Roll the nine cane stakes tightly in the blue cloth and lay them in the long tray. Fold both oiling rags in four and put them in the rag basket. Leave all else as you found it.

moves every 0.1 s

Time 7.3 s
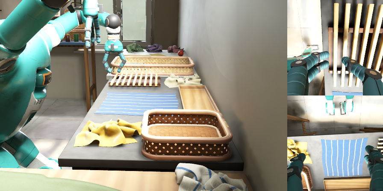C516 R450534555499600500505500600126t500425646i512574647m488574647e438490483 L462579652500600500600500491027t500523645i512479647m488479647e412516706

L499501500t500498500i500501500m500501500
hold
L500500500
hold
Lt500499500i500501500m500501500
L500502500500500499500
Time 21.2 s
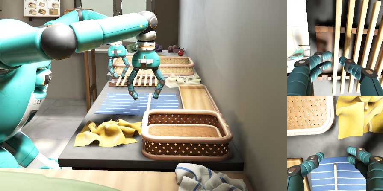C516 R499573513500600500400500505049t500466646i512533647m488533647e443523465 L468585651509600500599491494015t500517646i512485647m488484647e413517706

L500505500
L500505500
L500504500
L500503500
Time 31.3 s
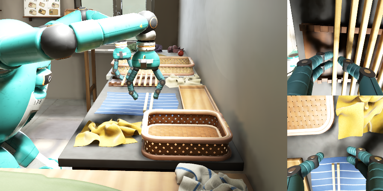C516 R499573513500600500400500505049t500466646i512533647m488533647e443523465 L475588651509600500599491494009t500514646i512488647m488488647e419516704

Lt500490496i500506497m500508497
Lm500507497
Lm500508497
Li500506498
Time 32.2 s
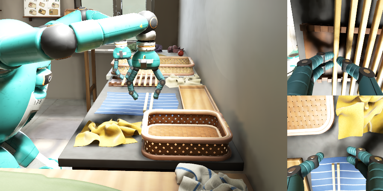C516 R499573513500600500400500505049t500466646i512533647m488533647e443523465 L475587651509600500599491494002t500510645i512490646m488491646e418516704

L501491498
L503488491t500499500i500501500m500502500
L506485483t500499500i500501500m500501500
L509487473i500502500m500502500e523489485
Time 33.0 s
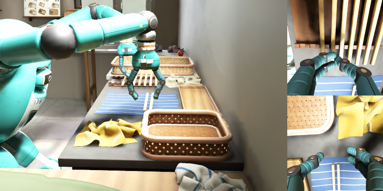C516 R499573513500600500400500505049t500466646i512533647m488533647e443523465 L482580630509600500599491494000t500506645i512494646m488495646e436511691

L514501462t500494497i500505498m500506498e528493471
L506500482t500492497i500506498m500507498
Lt500494497
L500500501t500499500i500500501m500501500
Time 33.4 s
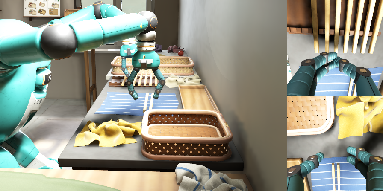C516 R499573513500600500400500505049t500466646i512533647m488533647e443523465 L486580620509600500599491495000t500505644i512496645m488497646e444509683

hold
L500500500i500501500
L497500505t500499499i500500499m500500499
L492500512t500501500i500499500m500499500
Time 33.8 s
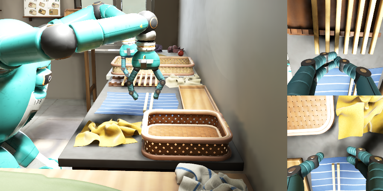C516 R499573512500600500400500505049t500466646i512533647m488533647e443523465 L485580620509600500599491494000t500506645i512496646m488496646e443509684

L486499522t500508500i500492500m500491500
L481499530t500504501i500497501m500496501
L481500534t500509501i500490501m500490501
L484502535m500493500
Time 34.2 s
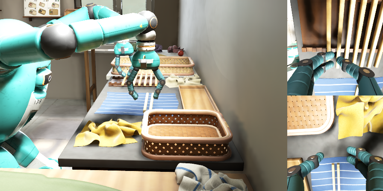C516 R499573513500600500400500505049t500466646i512533647m488533647e443523465 L477580634509600500599491494007t500513646i512488647m488489647e432511694

L490505533i500494500
L495508531
L497509528
L498509525
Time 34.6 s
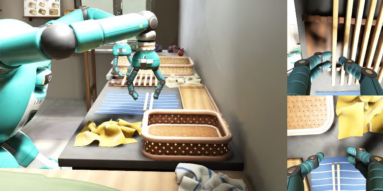C516 R499573513500600500400500505049t500466646i512533647m488533647e443523465 L475583646509600499599491494014t500516646i512484647m488485646e421515702

L499508518
L500507509
L500507503
L500506500
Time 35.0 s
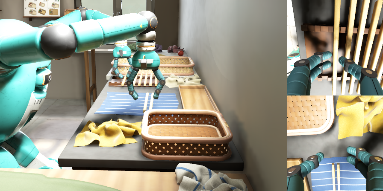C516 R499573513500600500400500505049t500466646i512533647m488533647e443523465 L475586651509600500599491494015t500516646i512484647m488484646e418516704

L500506500
L500505500
L500504500
L500503500t500501500
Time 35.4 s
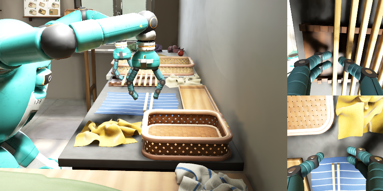C516 R499573513500600500400500505049t500466646i512533647m488533647e443523465 L475588651509600500599491494014t500515645i512484647m488484646e419516704

L500502500
Lt500502500
hold
Lt500503500
Lt500501501i500502500m500501500
Lt500497501i500505500m500504500
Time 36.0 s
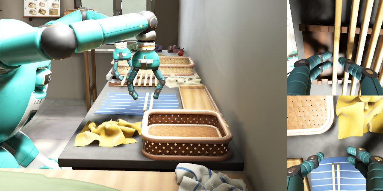C516 R499573513500600500400500505049t500466646i512533647m488533647e443523465 L475588651509600500599491494014t500516645i512485647m488484646e419517704

Li500505500
Lt500501500i500505500m500505500
Li500501500m500505500
Lt500496499i500503499m500501500
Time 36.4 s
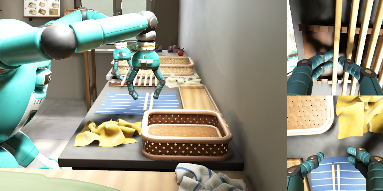C516 R499573513500600500400500505049t500466646i512533647m488533647e443523465 L475588651509600500599491494010t500515645i512488647m488488647e419517704

Lt500492498i500504498m500502499
Lt500489496i500506497m500504497
Li500507497m500506497
Lt500491497i500508497
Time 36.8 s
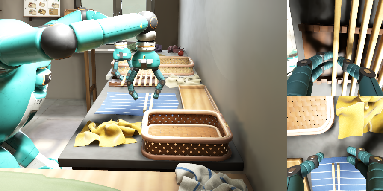C516 R499573513500600500400500505049t500466646i512533647m488533647e443523465 L475588651509600500599491494007t500512645i512488647m488488646e419517704

hold
hold
L500499500
L500497500
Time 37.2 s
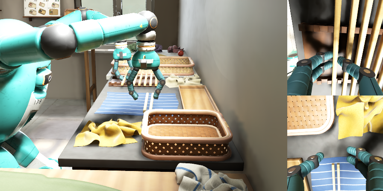C516 R499573513500600500400500505049t500466646i512533647m488533647e443523465 L475588651509600500599491494007t500512646i512488647m488488646e419516704

L500494500
L500492499
L501489495
L503487490
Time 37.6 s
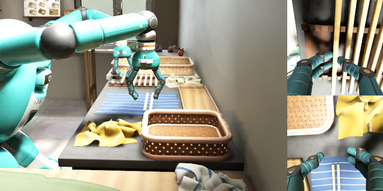C516 R499573513500600500400500505049t500466646i512533647m488533647e443523465 L475585650509600500599491494007t500512645i512488647m488488646e419516703

L507486481e515490490
L510488472
L513492464
L514497459
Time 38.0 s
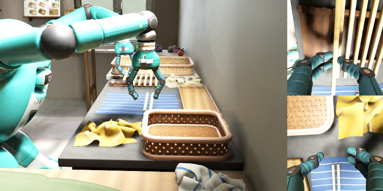C516 R499573513500600500400500505049t500466646i512533647m488533647e443523465 L478580641509600500599491494007t500512645i512488647m488488646e428512697

L516500456
L516500456
L516500456e532493466
L515501457499500500500e529493464
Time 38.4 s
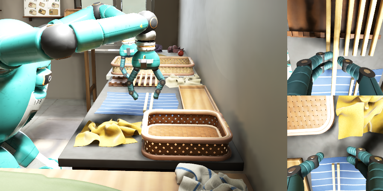C516 R499573513500600500400500505049t500466646i512533647m488533647e443523465 L486580619509600500599491494007t500512645i512488647m488488646e444509683

L516500456
L516500456
L516500456
L516500455
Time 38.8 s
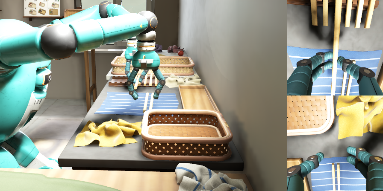C516 R499573513500600500400500505049t500466646i512533647m488533647e443523465 L493580600509600500599491494007t500512645i512488647m488488646e455509665

L516500456
L515500457
L515501457e512501457
L515502458
